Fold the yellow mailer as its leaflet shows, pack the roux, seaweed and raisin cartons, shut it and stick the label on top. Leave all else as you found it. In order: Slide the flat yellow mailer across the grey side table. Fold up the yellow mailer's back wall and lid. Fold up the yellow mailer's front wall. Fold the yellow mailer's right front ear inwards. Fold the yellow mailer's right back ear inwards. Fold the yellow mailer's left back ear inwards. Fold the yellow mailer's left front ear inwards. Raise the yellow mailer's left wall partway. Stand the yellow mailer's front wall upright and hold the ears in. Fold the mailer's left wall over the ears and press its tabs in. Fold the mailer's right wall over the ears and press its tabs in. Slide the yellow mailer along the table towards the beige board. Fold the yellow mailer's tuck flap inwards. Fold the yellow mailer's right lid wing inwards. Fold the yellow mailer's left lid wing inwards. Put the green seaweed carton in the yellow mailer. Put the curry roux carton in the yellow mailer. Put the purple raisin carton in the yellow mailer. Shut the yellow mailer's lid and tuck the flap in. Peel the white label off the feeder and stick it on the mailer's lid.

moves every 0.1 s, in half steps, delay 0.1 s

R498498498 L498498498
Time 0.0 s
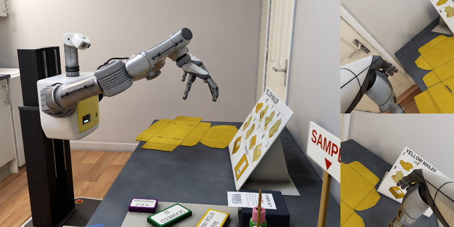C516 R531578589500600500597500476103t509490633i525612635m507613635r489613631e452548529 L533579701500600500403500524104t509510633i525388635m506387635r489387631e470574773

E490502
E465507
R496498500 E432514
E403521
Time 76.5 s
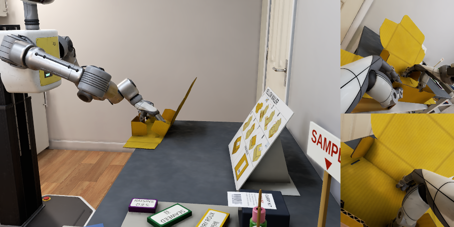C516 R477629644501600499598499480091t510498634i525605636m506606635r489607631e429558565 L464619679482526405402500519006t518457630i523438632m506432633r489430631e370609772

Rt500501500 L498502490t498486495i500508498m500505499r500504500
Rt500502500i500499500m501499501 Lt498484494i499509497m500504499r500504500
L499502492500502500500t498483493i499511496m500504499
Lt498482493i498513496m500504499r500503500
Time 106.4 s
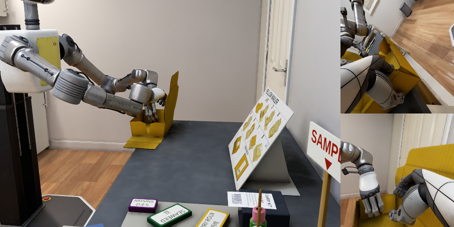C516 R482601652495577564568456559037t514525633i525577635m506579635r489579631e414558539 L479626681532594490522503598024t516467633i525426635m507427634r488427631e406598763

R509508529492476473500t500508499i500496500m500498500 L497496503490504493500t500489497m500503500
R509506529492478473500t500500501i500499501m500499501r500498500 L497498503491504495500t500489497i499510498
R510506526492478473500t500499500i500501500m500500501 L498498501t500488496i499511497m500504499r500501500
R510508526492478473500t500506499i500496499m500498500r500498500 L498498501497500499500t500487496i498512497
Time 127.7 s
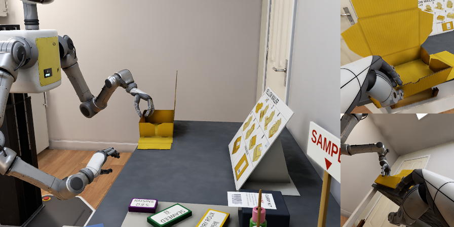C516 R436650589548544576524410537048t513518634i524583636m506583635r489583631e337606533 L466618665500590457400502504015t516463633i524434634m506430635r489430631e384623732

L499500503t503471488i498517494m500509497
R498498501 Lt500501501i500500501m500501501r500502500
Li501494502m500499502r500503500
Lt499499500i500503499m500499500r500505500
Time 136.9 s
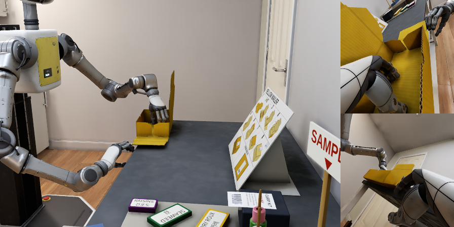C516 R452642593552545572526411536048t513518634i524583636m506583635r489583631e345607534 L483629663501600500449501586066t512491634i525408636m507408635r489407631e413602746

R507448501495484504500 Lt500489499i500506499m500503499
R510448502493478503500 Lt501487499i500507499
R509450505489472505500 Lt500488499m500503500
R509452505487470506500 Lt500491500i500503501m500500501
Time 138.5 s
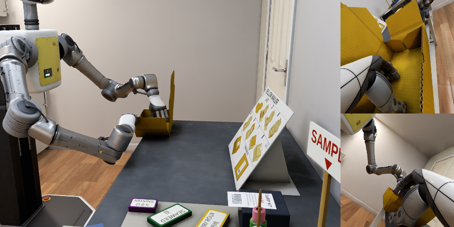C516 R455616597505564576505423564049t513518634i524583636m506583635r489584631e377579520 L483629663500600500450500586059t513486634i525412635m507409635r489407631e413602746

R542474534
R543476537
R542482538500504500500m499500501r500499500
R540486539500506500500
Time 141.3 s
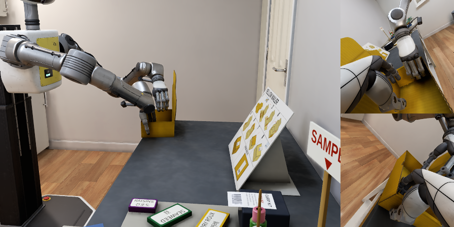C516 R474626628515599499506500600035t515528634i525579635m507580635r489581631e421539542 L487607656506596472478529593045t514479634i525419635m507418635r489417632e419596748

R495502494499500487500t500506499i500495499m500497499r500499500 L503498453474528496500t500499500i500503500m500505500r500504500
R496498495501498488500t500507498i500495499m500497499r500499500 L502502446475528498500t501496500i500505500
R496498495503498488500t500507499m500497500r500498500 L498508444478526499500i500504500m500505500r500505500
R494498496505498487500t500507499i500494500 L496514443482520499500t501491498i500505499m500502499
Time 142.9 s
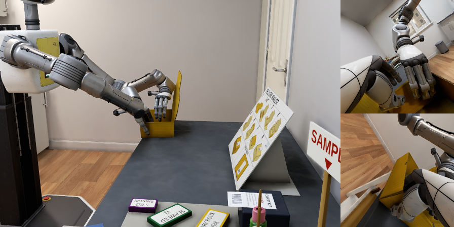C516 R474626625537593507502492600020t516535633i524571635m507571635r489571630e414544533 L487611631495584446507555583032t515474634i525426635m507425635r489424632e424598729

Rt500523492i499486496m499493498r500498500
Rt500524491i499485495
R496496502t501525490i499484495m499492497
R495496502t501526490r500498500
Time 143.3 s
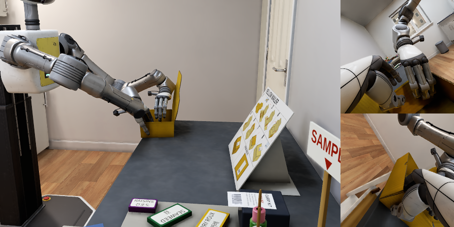C516 R474626625537593507502492600019t516535633i525571635m506571635r489570630e414544533 L487611631495584446507555584032t515474634i525426635m507425635r489424632e424598729

Rt501526489i498484495
Rt501527489i498483495m500492497r500497500
Rt501528488
Rt500528488i499482494m500491497r500497499
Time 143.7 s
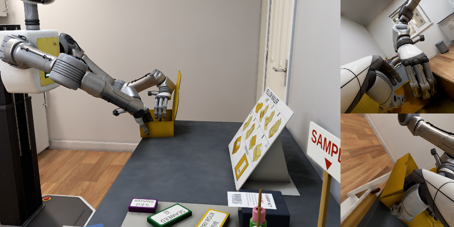C516 R474626626537593507502492600018t516536633i524570635m506570635r489569631e414543533 L487611631495584446507555583032t515474634i525426635m507425635r489424632e424598729

Rt501530487i499481494m500490497r500496499
Rt501531487
Rt501531486i498481493m500491497
Rt501532485i498482493m500491496r500497499
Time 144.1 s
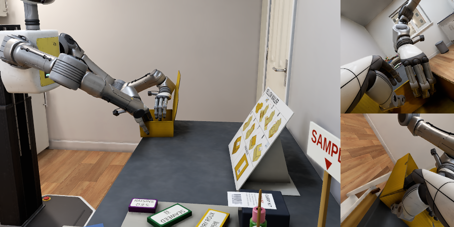C516 R474626626537593507502492600010t517540632i525566634m507567634r489567630e414543533 L487611631495584446507555584032t515474634i525426635m507425635r489424632e424598729

R498498501t500530485i498482493m499490496r500496499 L501498502500498500500
R503498501497498499500t499527487r500495499 L513498505500488500500
R506498504494496501500t499528486i497482493m499491497 L526498508500482500500
R509498505493496503500t499530485m500490497r500495498 L519498507499486498500
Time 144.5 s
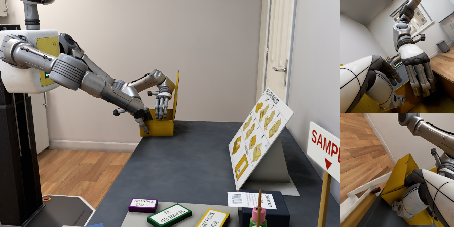C516 R474626625537593506501493600003t518544631i525563634m506564633r489566630e415543535 L490611632498584446502554584032t515474634i525426635m507425635r489424632e424598730

R509498505491498504500t499522490i498487495m500493498r500496499 L506498504
R508500503491498504500t499508497i500495498m500498499r500499500
R508498503493498503500t500501500i501499500m500500499r500501501
R509500505493496503500t500501500i501499500
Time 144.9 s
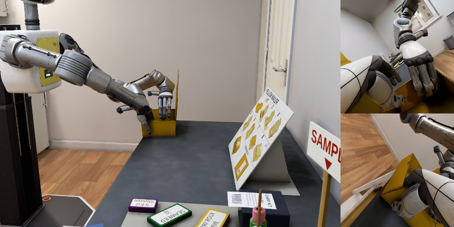C516 R476626626534594501499499600004t518543632i524564634m506564634r489564630e418541538 L492611633501584445499555584032t515474634i525426635m507425635r489424632e423599730

R509498505493496503500t500500499i501500499m500501499r500502500
R505498502i500500499m500501500
R503498501497498499500t500502499i500498499m499500500r500500499
R500498500501496497500t499493502i500503501m500503502r500501501
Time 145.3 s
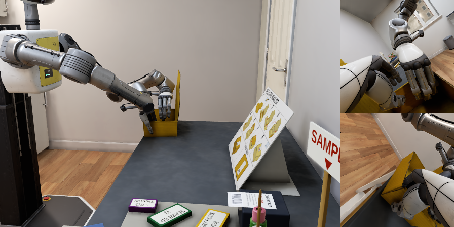C516 R478626626532595498497503600008t517541632i525565634m506566633r489566630e420540541 L492611633501584445499555584032t515474634i525426635m507425635r489424632e423599730

R499498498505496496500i500504501m500499502r500499501
R498498496507498497500r500498501
R497496497509498496500t500505499i499497500m501500500r500497500
R497496497509498496500t502521493i498488497m500497498
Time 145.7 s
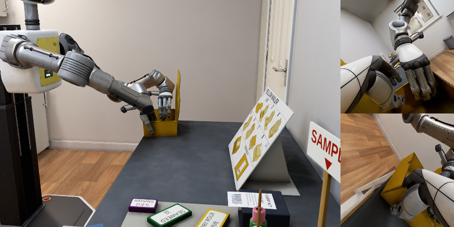C516 R479626626534594503495499600016t516535634i525569635m506566635r489565631e417544538 L492611633501584445499555584032t515474634i525426635m507425635r489424632e423599730

R498498496507498497500t503526490i498485495m500495497r500498500
R498498496507496497500t503531485i498482492m499491496r500498500
R497498499506496495500t504533482i498479490m500490495r500492497
R497498499505498496500t504533482i497478491
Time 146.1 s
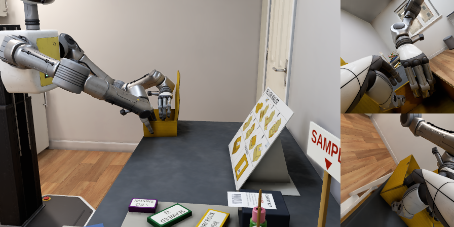C516 R479626625536593509492494599003t518544632i525564634m506564634r489564632e414549535 L492611633501584445499555584032t515474634i525426635m507425635r489424632e423599730

Rt504533482m500490496r500492497
Rt504533482
Rt503532482i499477489
Rt503532482i500476489
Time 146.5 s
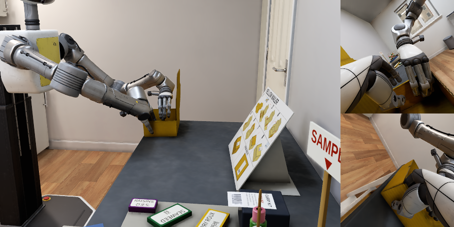C516 R479626625537592510492492599003t518545632i521565635m507563634r489562631e413550535 L492611633501584445499555584032t515474634i525426635m507425635r489424632e423599730

Rt503532482
Rt503532482 L501498502500502500500
Rt503532482 L518494501500512500500
Rt502532482 L532490499500522500500
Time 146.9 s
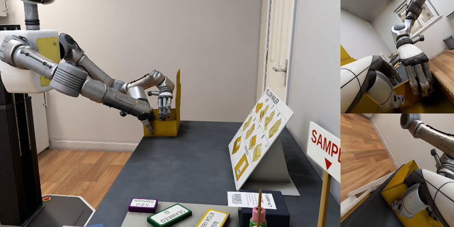C516 R479626625537592510492492599003t518545632i522565635m507563634r489562631e413550535 L492611633500584445501555584032t515474634i525426635m507425635r489424632e426597729

R501498493500502500500t502532482 L527488497500520500500
R501498484t502532483 L514488496
R503498477501504497500t502532483 L505488498500504500500
R502498475501504497500t502531483 L504488498
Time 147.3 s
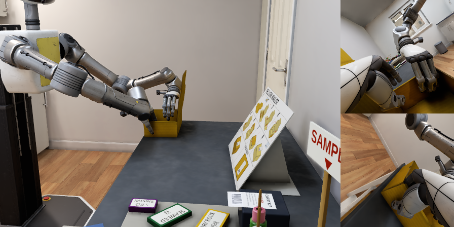C516 R479626623536593510493492599002t518545632i522565635m507563634r489561631e412550533 L497609632494584446510555583032t515474634i525426635m507425635r489424632e432590724

R504498474499504498500t502531482 L507488497500502500500
R504498476499504498500t502531482 L508490494500504500500
R504498480t501531483 L507490497
R502498486t501531483 L505490498502502499500
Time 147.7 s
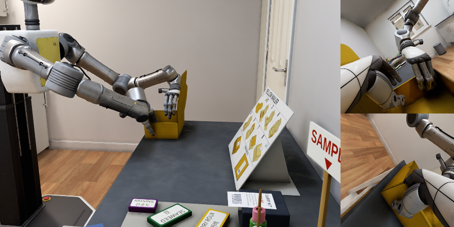C516 R481626617537593508497492600002t518545631i522565635m507563634r489561631e410550531 L499608631492584446512555583032t515474634i525426635m507425635r489424632e434587721

R501498488500502500500t501531483 L505490498502504499500
R501498488t501531483 L505490498
Rt501531483 L504492498
R498498501501500497500t501531483
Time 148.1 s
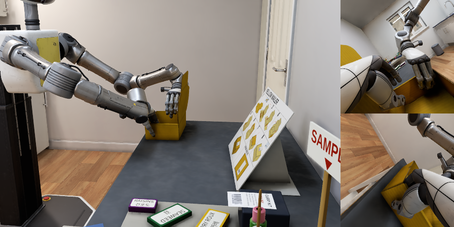C516 R481626615537593508498492600002t518545632i522565635m507563634r489561631e409550530 L501606630491584446514554583032t515474634i525426635m507425635r489424632e436585720

Rt500531483i499475488
Rt500531483
R498498501t500531483i498476489
Rt500531483i496477489 B502494500
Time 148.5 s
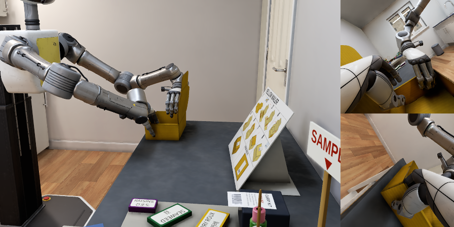C516 R481626615537593508499492600003t518545632i526565635m507563634r489561631e409550530 L501606630491584446514554583032t515474634i525426635m507425635r489424632e436585719

Rt500532483i494479491 B505484500
Rt500532483 B509472500
Rt500531483i498476489 B513462500
Rt500531483i498475488 B516453500
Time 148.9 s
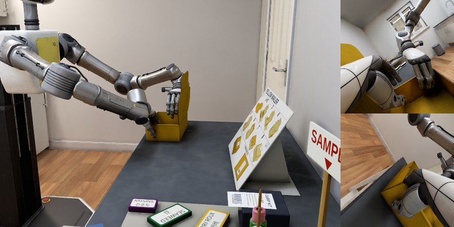C516 R483626606537593508498492600003t518545632i523565635m507563634r489561630e411551518 L502606622491584446514555583032t515474634i525426635m507425635r489424632e439585708

Rt500531483 B517446501
Rt500531483i494477489 B519441501
Rt500532483i492480491 B520439500
Rt500532483i494477490 B520439500
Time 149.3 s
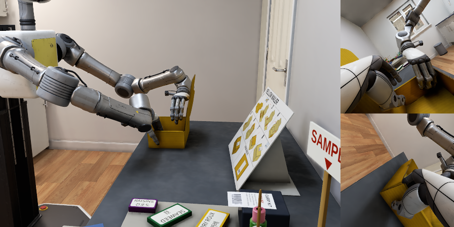C516 R488626581537593509499491600003t518545632i523565635m507563634r489561631e416551493 L507606597491584446514554583032t515474634i525426635m507425635r489424632e443585683

Rt500531484i501474488r500496499 B519440500
Rt500531483 B518445500
Rt499530483i502473487 B516451500
Rt499530483i501474487 B513459501
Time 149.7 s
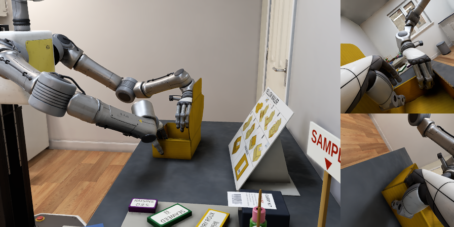C516 R493626555537592509498491600002t518545632i520565635m506563634r489560631e421550468 L512606570491584447514554583032t515474634i525426635m507425635r489424632e448585658

Rt499530484r500495498 B510469501
Rt499530483i498475488 B507480500
Rt499530483
Rt498530484i497476489
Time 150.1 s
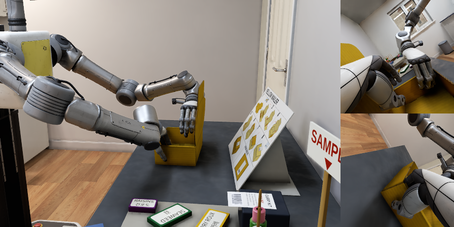C516 R495626543537592509498491600002t518545632i524565635m507563634r489560631e423550458 L515606559491584447513554583032t515474634i525426635m507425635r489424632e450585649

Rt499531484i495478490
Rt499532484i494480491
Rt499532483i494479490
Rt498531484i499475488
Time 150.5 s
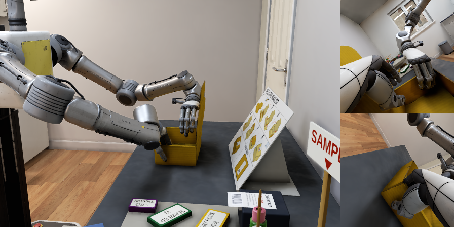C516 R495626544537592509498491600003t518545632i523565635m507563634r488560631e423551458 L515606559491584446513554583032t515474634i525426635m507425635r489424632e450585648

R498498501t498531483
Rt498531483i497476488
Rt498531484i500474488
Rt498530483i502474487
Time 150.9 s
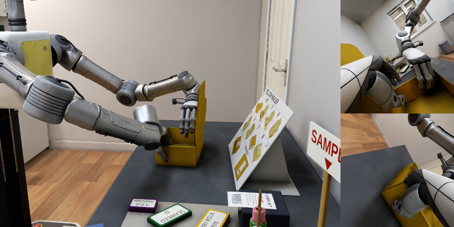C516 R495626543537592509498492600002t518545632i519564634m506563634r488560630e423550458 L515606559491584446513554583032t515474634i525426635m507425635r489424632e450585648

R498498501t498530484r500497499 L497498503502498499500t500501500i500498500m500499500r500499500
R501498502498506501500t497528485i499477489m499492496 L498496510509488500500t499503500i500496500m500497500r500497500
R505498502497510499500t497523490i499481492m499494497r500497499 L499494518518476501500t500501500i500499500m500499500r500499500
R508498503497514499500t498509497i500493498m500497499r500498499 L499492522522470501500t499504500i500497500m500496500r500497500
